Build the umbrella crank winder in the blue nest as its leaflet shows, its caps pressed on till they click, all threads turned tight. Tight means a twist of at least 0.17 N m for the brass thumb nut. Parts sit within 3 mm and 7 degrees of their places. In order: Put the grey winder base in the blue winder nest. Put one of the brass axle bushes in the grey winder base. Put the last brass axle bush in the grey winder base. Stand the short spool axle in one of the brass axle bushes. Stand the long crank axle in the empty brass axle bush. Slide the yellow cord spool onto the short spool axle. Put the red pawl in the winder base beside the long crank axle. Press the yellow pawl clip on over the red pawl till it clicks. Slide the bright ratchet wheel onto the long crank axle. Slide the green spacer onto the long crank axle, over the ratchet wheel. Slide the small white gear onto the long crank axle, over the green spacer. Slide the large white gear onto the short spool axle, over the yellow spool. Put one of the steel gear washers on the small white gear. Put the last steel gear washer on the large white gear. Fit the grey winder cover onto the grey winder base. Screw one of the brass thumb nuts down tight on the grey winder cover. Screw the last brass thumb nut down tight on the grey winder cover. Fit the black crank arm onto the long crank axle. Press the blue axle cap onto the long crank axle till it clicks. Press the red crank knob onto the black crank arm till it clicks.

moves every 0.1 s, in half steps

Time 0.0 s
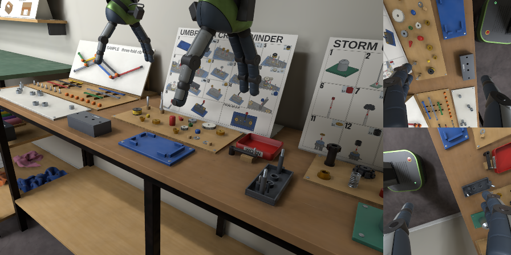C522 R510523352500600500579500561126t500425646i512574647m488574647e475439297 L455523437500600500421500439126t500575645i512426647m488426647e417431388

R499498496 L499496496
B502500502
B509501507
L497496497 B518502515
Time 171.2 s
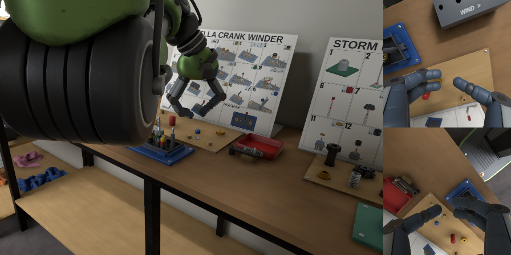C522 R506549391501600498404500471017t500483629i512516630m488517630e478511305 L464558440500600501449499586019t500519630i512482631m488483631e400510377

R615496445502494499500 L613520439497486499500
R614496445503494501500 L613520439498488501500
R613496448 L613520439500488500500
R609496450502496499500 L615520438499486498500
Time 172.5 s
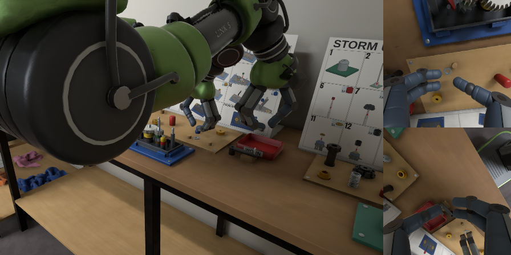C522 R538548377500600500406500465017t500483629i512516630m488517630e475511301 L506566418500600500435500576019t500519630i512482631m488483631e435497381

hold
hold
R495498502 L496498502
L495498502
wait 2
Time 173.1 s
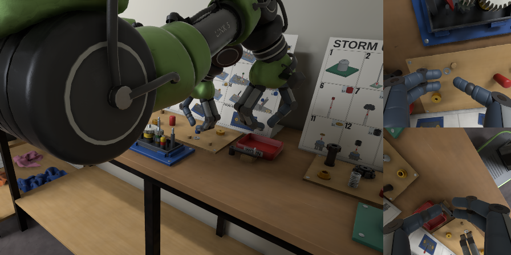C522 R538548377500600500406500466017t500483629i512516630m488517630e475511301 L506566418500600500435500576019t500519630i512482631m488483631e435497381

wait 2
Rt500497503i500502503m500502503
Rt500485512i500514511m500514511
Rt500464519i500535518m500534518
Rt500452514i500545514m500544514
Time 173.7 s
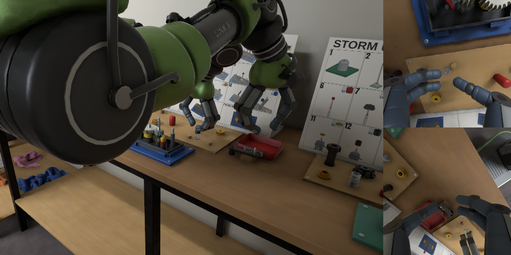C522 R538548377500600500406500466045t500468641i512530642m488530642e475511301 L506566418500600500435500576019t500519630i512482631m488483631e435497381

Rt500458505i500540506m500540506
hold
Rt500489498i500514498m500514498
Rm500507498
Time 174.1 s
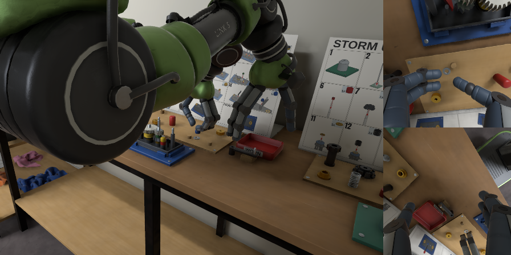C522 R538548377500600500406500466126t500427646i512570648m488570648e475511301 L506566418500600500435500576019t500519630i512482631m488483631e435497381

Rt500498499
Rt500508499i500492499m500492499 L500506500
Rt500512500i500488500m500488500 L500520500
Rt500511500m500489500 L499532498
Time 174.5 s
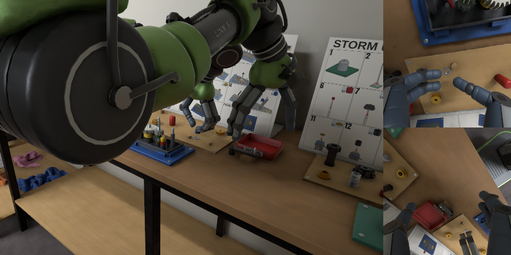C522 R538548377500600500406500466117t500432646i512566647m488566647e475511301 L506567418500600500435500576019t500519630i512482631m488483631e435497382

Rt500511499i500490499m500489499 L497536499500498500500
Rt500511500i500490500m500489500 L497532499
Rt500511500i500489500m500489500 L498524501
Rt500512500i500488500m500488500 L497516499
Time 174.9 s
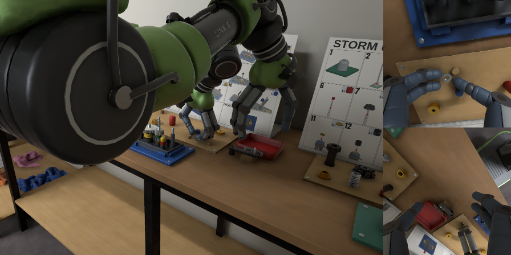C522 R538548377500600500406500466091t500445646i512554647m488553647e475511301 L506573418500600500435500576019t500519630i512482631m488483631e437496382

Rt500511500i500489500m500488500
Rt500511500i500489500m500488500
Rt500512500i500488500m500488500
Rt500512500i500488500m500488500
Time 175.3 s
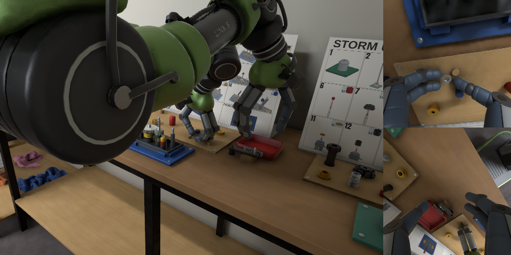C522 R538548377500600500406500466064t500459646i512541647m488539647e475511301 L506573418500600500435500576019t500518629i512482631m488483631e437496382

Rt500512500i500488500m500488500
Rt500512500i500488500m500488500
Rt500503499i500498499m500498499
Rt500504499i500497499m500497499 Lt500501502
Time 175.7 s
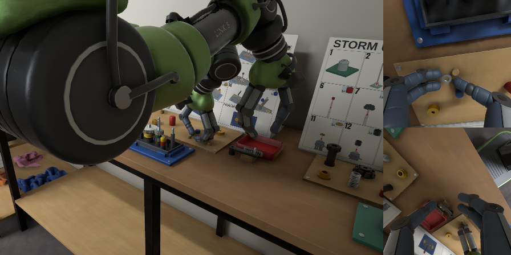C522 R538548377500600500406500466039t500471645i512529647m488527646e475511301 L506573418500600500435500576019t500518629i512482631m488483631e437496382

Rt500504500i500495500m500497500
Rt500504500i500497500m500497500
Ri500498500
L497504499
Rt500502500i500498500m500498500 Lt500495501i500505500m500505500
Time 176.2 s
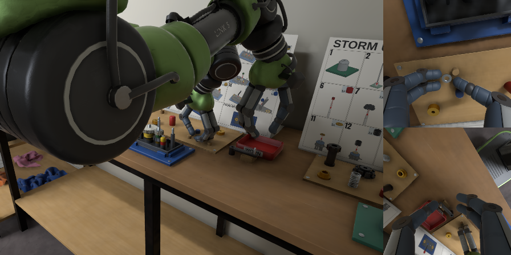C522 R538548377500600500406500466033t500475645i512526646m488525646e475511301 L506573418500600500435500576019t500518629i512482631m488483631e437496382

Rt500501500i500499500m500500501 Lt500495500
Rt500502500i500498500m500499500 Lt500495500i500505500m500505500
Rt500499500 Lt500495500i500505500m500505500
Rt500499500 Li500505500m500505500
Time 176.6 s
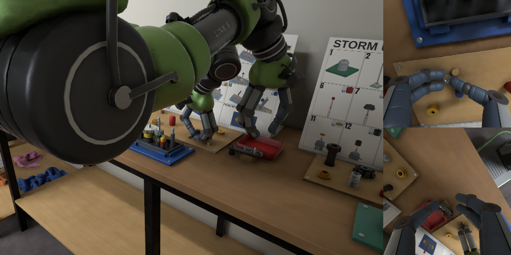C522 R538548377500600500406500466031t500476645i512524646m488524646e475511301 L506573419500600500435500576006t500512629i512489631m488489631e437496382

Lt500496501i500505500m500505500
Lt500498501i500501500m500501500
Lt500499499i500501498m500501498
L497498497500502500500
